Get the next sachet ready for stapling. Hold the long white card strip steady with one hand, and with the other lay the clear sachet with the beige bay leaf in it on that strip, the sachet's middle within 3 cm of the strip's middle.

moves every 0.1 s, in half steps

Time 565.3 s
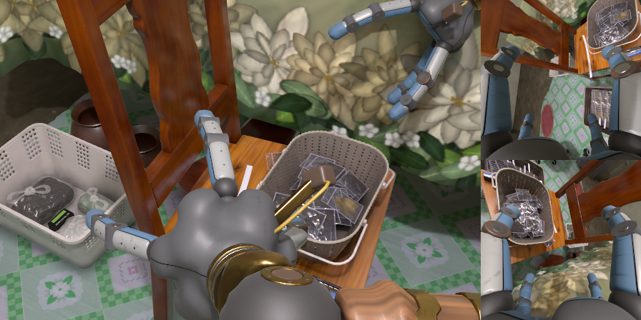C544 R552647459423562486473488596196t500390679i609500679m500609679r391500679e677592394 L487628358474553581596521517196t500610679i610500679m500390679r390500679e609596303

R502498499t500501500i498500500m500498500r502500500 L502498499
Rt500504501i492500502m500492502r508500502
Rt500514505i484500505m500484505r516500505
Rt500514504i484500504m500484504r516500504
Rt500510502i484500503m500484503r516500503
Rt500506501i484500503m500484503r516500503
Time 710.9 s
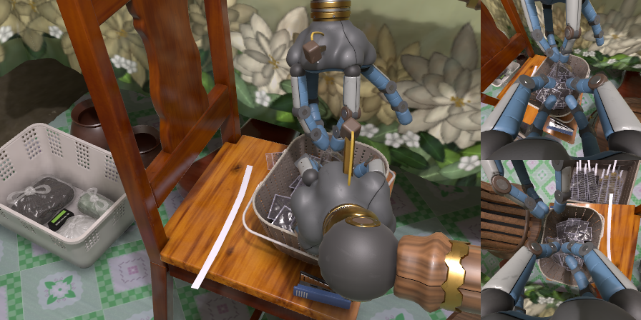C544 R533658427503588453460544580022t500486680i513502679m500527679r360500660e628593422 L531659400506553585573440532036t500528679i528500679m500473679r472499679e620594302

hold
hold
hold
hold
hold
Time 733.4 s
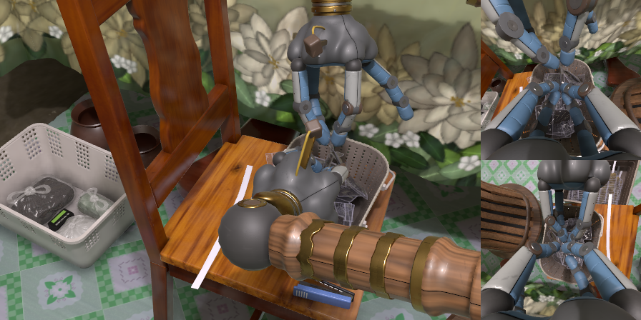C544 R533656427503588453460544580023t500485680i513502679m500527679r360500660e628593422 L529671418539547580581442495006t500512680i516498682m501486680r486501681e581595310

R503496501
hold
R501494502
R502494503
R504494502
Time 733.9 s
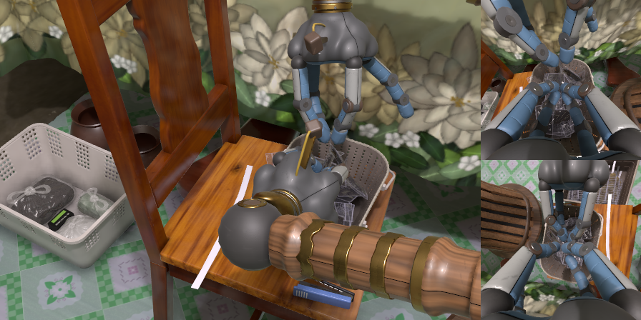C544 R533655428503588453460544580023t500485680i513502679m500527679r360500660e628593422 L529671418539547580581442495006t500512680i516498682m501486680r486501681e581595310

R503494501
hold
hold
hold
hold
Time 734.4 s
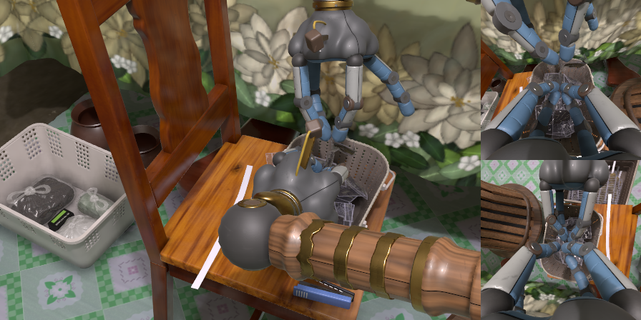C544 R534654428503588453460544580023t500485680i513502679m500527679r360500660e628593422 L529671418539547580581442495006t500512680i516498682m502486680r486501680e581595310

hold
hold
hold
hold
hold
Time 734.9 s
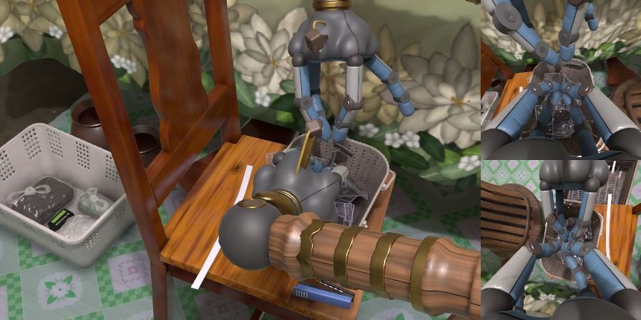C544 R534654428503588453460544580023t500485680i513502679m500527679r360500660e628593422 L529671418539547580581442495006t500512680i516498682m502486680r486501680e581595310

hold
hold
hold
hold
hold
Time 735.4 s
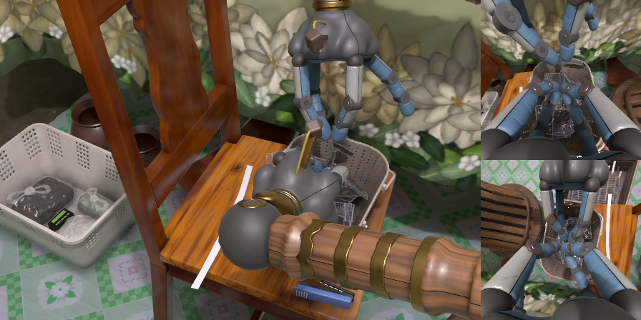C544 R534654428503588453460544580023t500485680i513502679m500527679r360500660e628593422 L529671418539547580581442495006t500512680i516498682m502486680r486501680e581595310

hold
hold
hold
hold
hold
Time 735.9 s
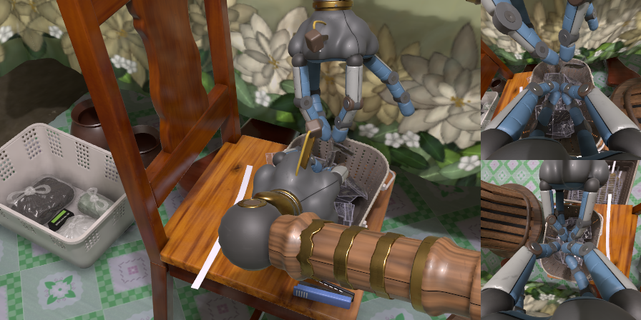C544 R534654428503588453460544580023t500485680i513502679m500527679r360500660e628593422 L529671418539547580581442495006t500512680i516498682m502486680r486501680e581595310

hold
hold
hold
hold
hold
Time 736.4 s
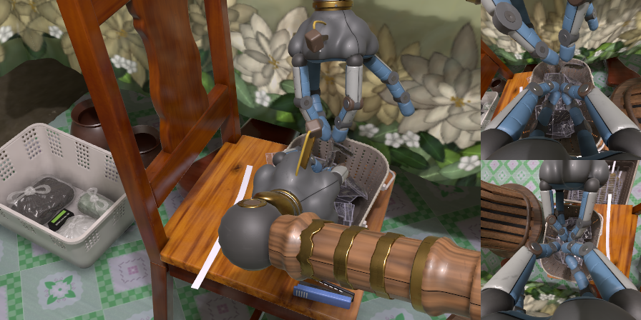C544 R534654428503588453460544580023t500485680i513502679m500527679r360500660e628593422 L529671418539547580581442495006t500512680i516498682m502486680r486501680e581595310

hold
hold
hold
hold
hold
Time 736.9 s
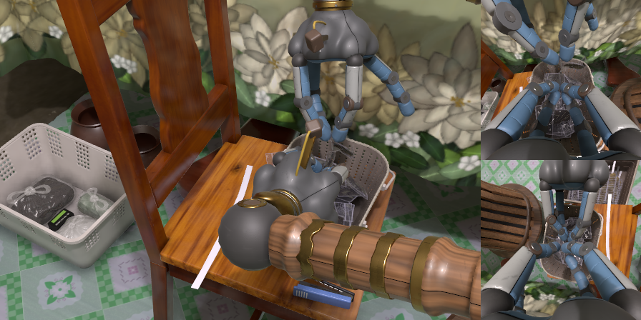C544 R534654428503588453460544580022t500486680i513502679m500527679r360500660e628593422 L529671418539547580581442495006t500512680i516498682m502486680r486501680e581595310

hold
hold
hold
hold
hold
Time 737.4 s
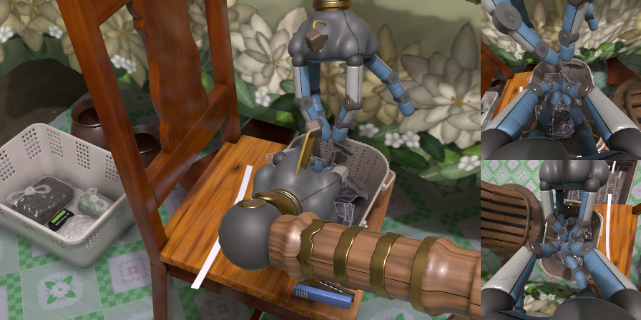C544 R534654428503588453460544580022t500486680i513502679m500527679r360500660e628593422 L529671418539547580581442495006t500512680i516498682m502486680r486501680e581595310

hold
hold
hold
hold
hold
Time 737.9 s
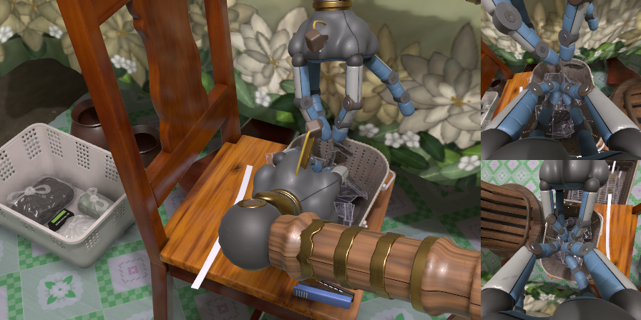C544 R534654428503588453460544580022t500486680i513502679m500527679r360500660e628593422 L529671418539547580581442495006t500512680i516498682m502486680r486501681e581595310

hold
hold
hold
hold
hold
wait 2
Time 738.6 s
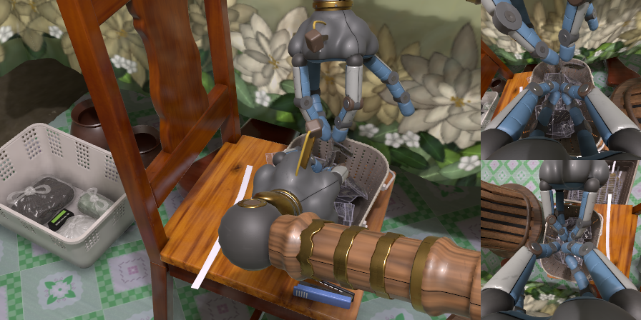C544 R534654428503588453460544580022t500486680i513502679m500527679r360500660e628593422 L529671418539547580581442495006t500512680i516498682m502486680r486501681e581595310

hold
hold
hold
hold
hold
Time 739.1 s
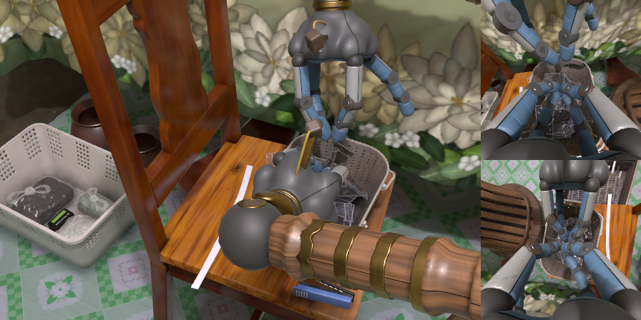C544 R534654428503588453460544580022t500486680i513502679m500527679r360500660e628593422 L529671418539547580581442495006t500512680i516498682m502486680r486501681e581595310

hold
hold
hold
hold
hold
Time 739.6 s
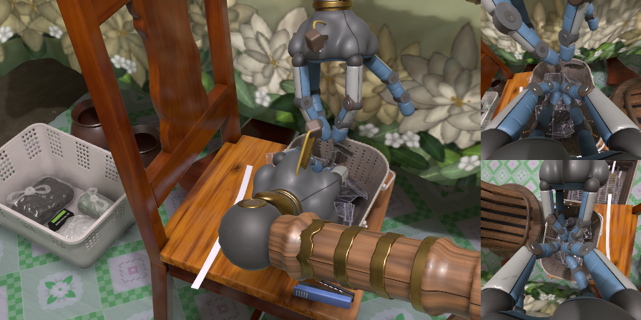C544 R534654428503588453460544580022t500486680i513502679m500527679r360500660e628593422 L529671418539547580581442495006t500512680i516498682m502486680r486501681e581595310

hold
hold
hold
hold
hold
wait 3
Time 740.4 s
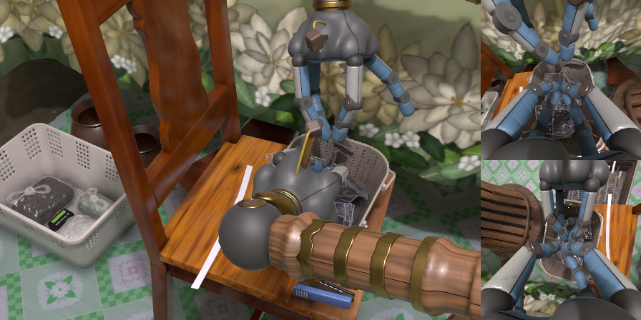C544 R534654428503588453460544580022t500486680i513502679m500527679r360500660e628593422 L529671418539547580581442495006t500512680i516498682m502486680r486501681e581595310

hold
hold
hold
hold
hold
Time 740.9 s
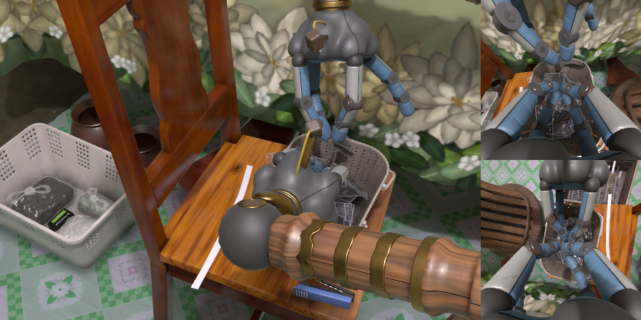C544 R534654428503588453460544580023t500485680i513502679m500527679r360500660e628593422 L529671418539547580581442495006t500512680i516498682m502486680r486501681e581595310

hold
hold
hold
hold
hold
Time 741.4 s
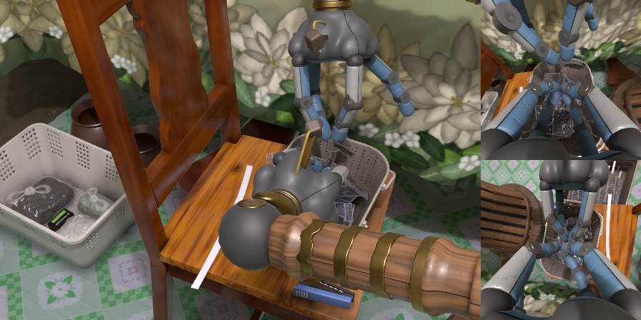C544 R534654428503588453460544580023t500485680i513502679m500527679r360500660e628593422 L529671418539547580581442495006t500512680i516498682m502486680r486501681e581595310

hold
hold
hold
hold
hold
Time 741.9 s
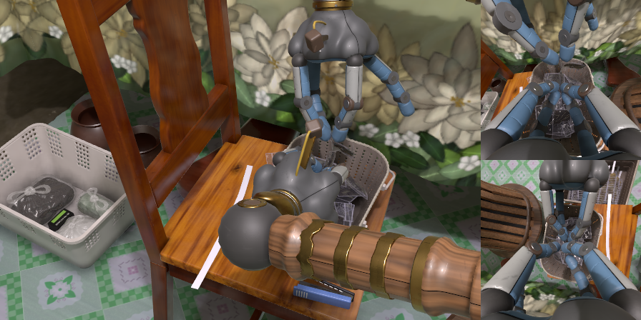C544 R534654428503588453460544580023t500485680i513502679m500527679r360500660e628593422 L529671418539547580581442495006t500512680i516498682m502486680r486501681e581595310

hold
hold
hold
hold
hold
hold
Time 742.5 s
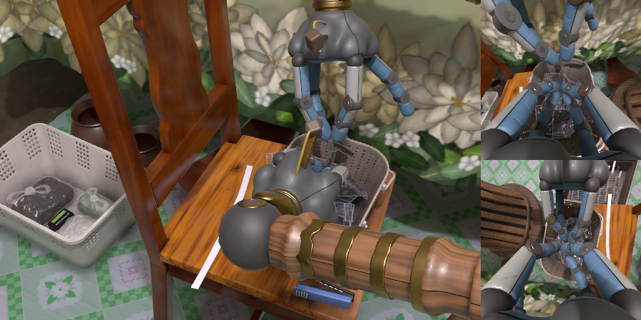C544 R534654428503588453460544580023t500485680i513502679m500527679r360500660e628593422 L529671418539547580581442495006t500512680i516498682m502486680r486501681e581595310

hold
hold
hold
hold
hold
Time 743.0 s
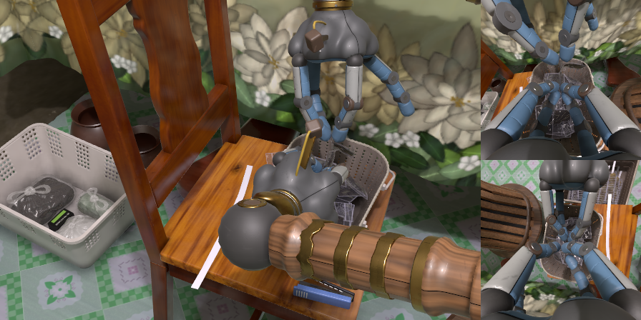C544 R534654428503588453460544580023t500485680i513502679m500527679r360500660e628593422 L529671418539547580581442495006t500512680i516498682m502486680r486501681e581595310

R503496501
hold
R501496502
R501494502
R503494501
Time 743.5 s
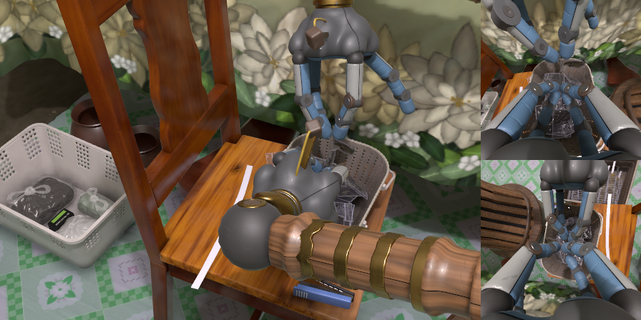C544 R534653428503588453460544580023t500485680i513502679m500527679r360500660e628593422 L529671418539547580581442495006t500512680i516498682m502486680r486501681e581595310

R503494501
hold
hold
hold
hold
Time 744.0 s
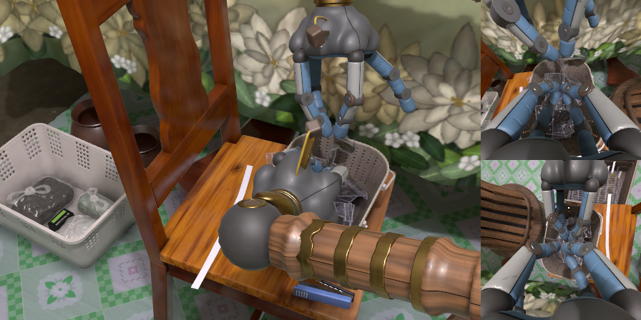C544 R534653429503588453460544580023t500485680i513502679m500527679r360500660e628594422 L529671418539547580581442495006t500512680i516498682m502486680r486501681e581595310

hold
hold
hold
hold
hold
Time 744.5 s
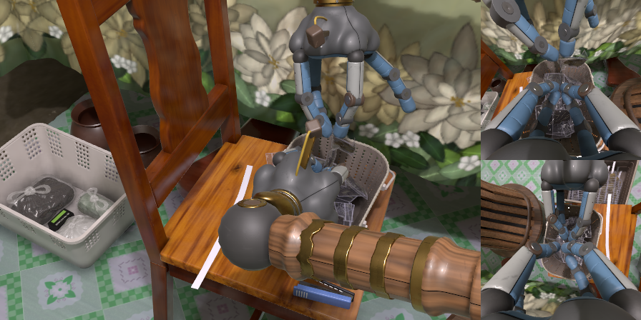C544 R534653428503588453460544580023t500485680i513502679m500527679r360500660e628594422 L529671418539547580581442495006t500512680i516498682m502486680r486501681e581595310

hold
hold
hold
hold
hold
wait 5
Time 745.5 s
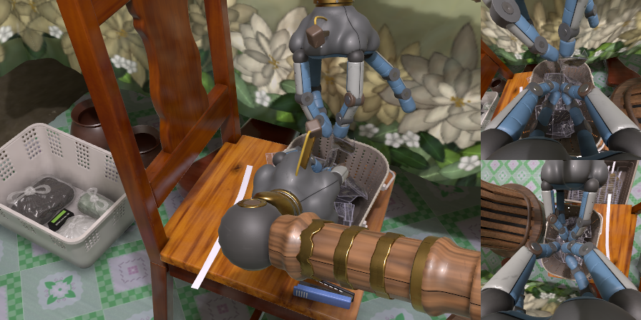C544 R534653428503588453460544580023t500485680i513502679m500527679r360500660e628594422 L529671418539547580581442495006t500512680i516498682m502486680r486501681e581595310

hold
hold
hold
hold
hold
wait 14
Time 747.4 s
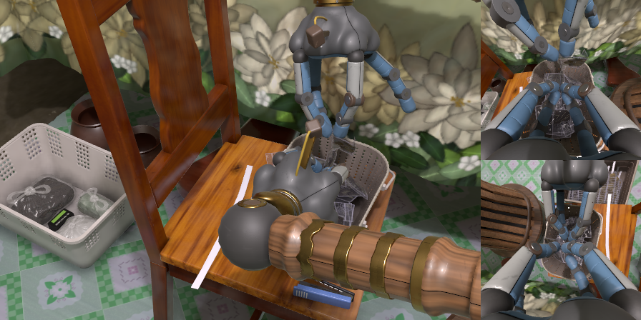C544 R534653428503588453460544580023t500485680i513502679m500527679r360500660e628594422 L529671418539547580581442495006t500512680i516498682m502486680r486501681e581595310

hold
R503496501
R504494502
R502492503
R502492503
R504492502
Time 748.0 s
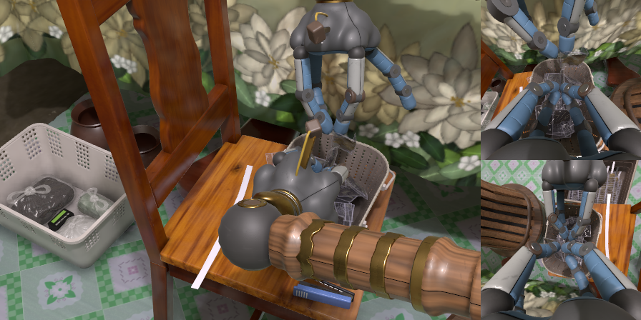C544 R534651429503588453460544580023t500485680i513502679m500527679r360500660e628593422 L529671418539547580581442495006t500512680i516498682m502486680r486501681e581595310

R504494502
hold
hold
hold
hold
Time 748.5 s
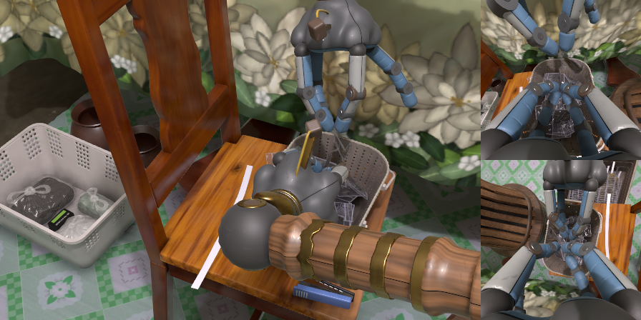C544 R535651430503588453460544580023t500485680i513502679m500527679r360500660e628594422 L529671418539547580581442495006t500512680i516498682m502486680r486501681e581595310

hold
hold
hold
hold
R502490503503500501500
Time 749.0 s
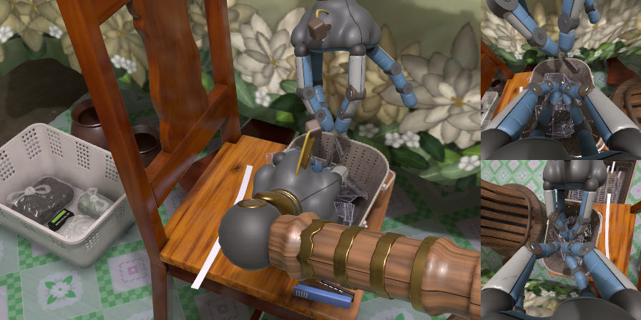C544 R535651430503588453460544580023t500485680i513502679m500527679r360500660e628593422 L529671418539547580581442495006t500512680i516498682m502486680r486501681e581595310

R502482508506502503500
R503478512509502504500
R504480511509500504500
R503480510509500504500
R502482508508500502500
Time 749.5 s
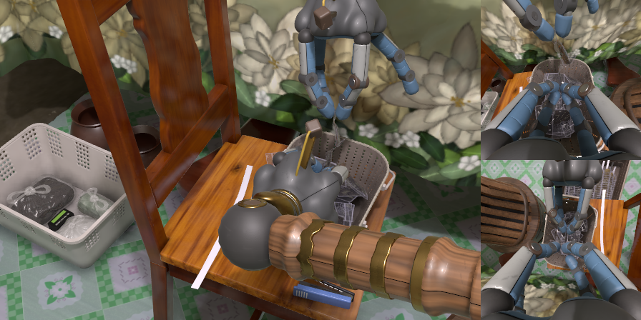C544 R535646433500592460459536584023t500486680i513502679m500527679r360500660e631594421 L529671418539547580581442495006t500512680i516498682m502486680r486501681e581595310

R501490506505500501500
R501496502
hold
hold
hold
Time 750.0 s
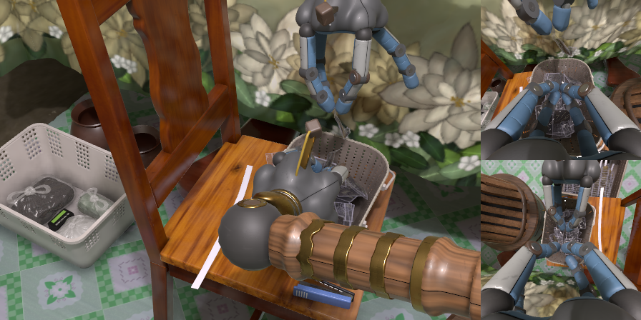C544 R535645434499593462459534585022t500486680i513502679m500527679r360500660e631594421 L529671418539547580581442495006t500512680i516498682m502486680r486501681e581595310

hold
hold
hold
hold
hold
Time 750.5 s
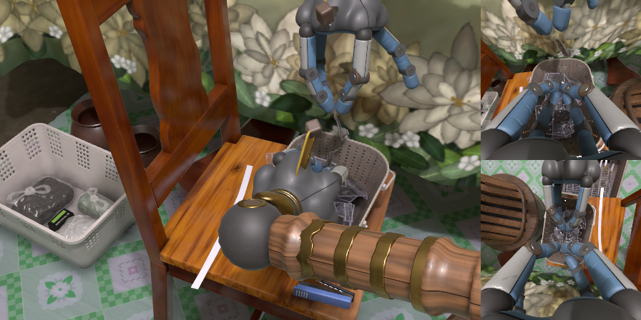C544 R535645434499593462459534585023t500486680i513502679m500527679r360500660e631594421 L529671418539547580581442495006t500512680i516498682m502486680r486501681e581595310

hold
hold
hold
R492498502 L502500499504508511500
R482500506503502501500 L503502501507518524500
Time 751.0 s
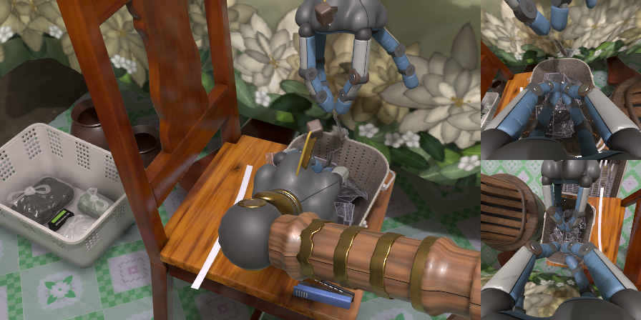C544 R534645434499593462459534585022t500486680i513502679m500527679r360500660e630594421 L529671418539547579583445492006t500512680i516498682m501486680r486501681e581595310

R474500511 L501502502508520525500
R469500511504502502500 L501502502508520525500
R468500512505502501500 L503502501508520525500
R468498512505502501500 L502502499508520525500
R468498512504502502500 L502502499508520525500
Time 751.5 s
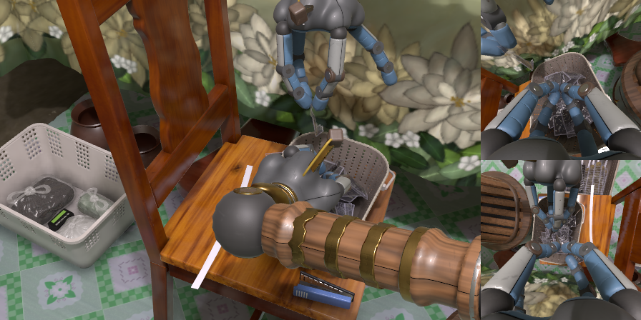C544 R527645437498594466460531586022t500486680i513502679m500527679r360500660e624592425 L529672418542551575590465474006t500512680i516497681m501486680r486502681e578594311

R468500512505502504500 L502500499508520525500
R469502511506502503500 L502500499510520524500
R468500509506502503500 L502500499510520524500
R467500507506502503500 L502502499508520525500
R466500506506504503500 L500500500509520527500
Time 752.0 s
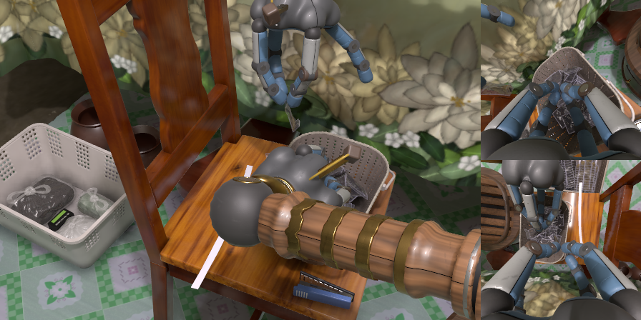C544 R516646441496595471461526589022t500486680i513502679m500527679r360500660e617590427 L529673418543556571588493452006t500512680i515497681m501486680r486502681e578594312

R466502501506504503500 L502500499509520527500
R466504497505502501500 L502502499508520525500
R466504494506502503500 L502502499508520525500
R469506490506504503500 L502500499508520525500
R470506485506504503500 L502500499508520525500
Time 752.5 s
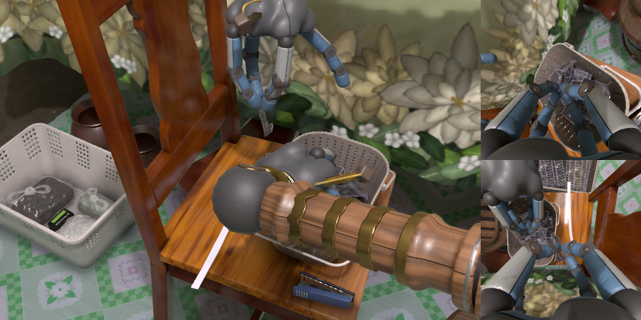C544 R506648440493597476464520591022t500486680i513502680m500527679r360500660e611588428 L529674418542561568575519437006t500512680i515497681m500486680r486502681e578594312

R471506482506502503500 L502500499508520525500
R474508478506502503500 L502502499510520524500
R475510477505502501500 L502502499510520524500
R476510475505502501500 L502502499508520525500
R478508474505502504500 L503502501508520525500
